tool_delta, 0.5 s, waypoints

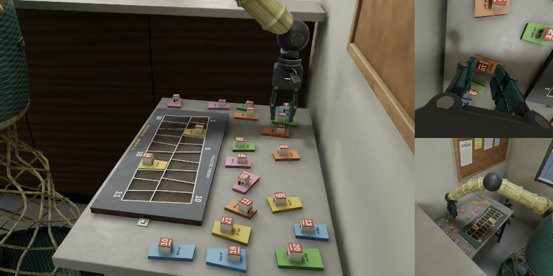R 234 464 989, -1 100 0, -98 -1 19, 40. Base. Camera 541, 1 49 87, 100 -1 0

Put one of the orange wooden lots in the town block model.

R499498547501500501500 B500500500
